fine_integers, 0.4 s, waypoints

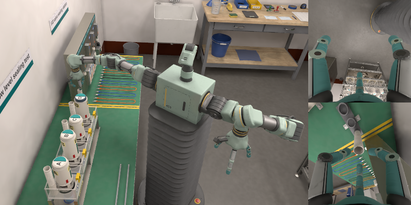R 81 -832 231, -10 -7 -99, -42 -90 11, 50, tips 0 -33 147, 28 17 147, -28 16 146. L 303 398 527, 0 0 -100, -26 -97 0, 142, tips 0 82 147, 71 -41 147, -71 -41 147. Base. Camera 1158 539 1447, -65 -42 -63, -57 82 5
8051,-83169,23126,29772,-6622,-1333,4955,0,-3286,14674,2832,1658,14663,-2824,1638,14645,30337,39842,52681,-31129,4124,-47,14210,0,8200,14657,7108,-4104,14653,-7109,-4104,14653,0,0,0

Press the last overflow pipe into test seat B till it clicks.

8071,-83207,22065,29757,-6621,-1336,4970,0,-3263,14668,2813,1638,14655,-2756,1588,14636,30329,39839,52676,-31127,4126,-49,14210,0,8201,14656,7109,-4105,14653,-7109,-4104,14653,-13,-4,-1
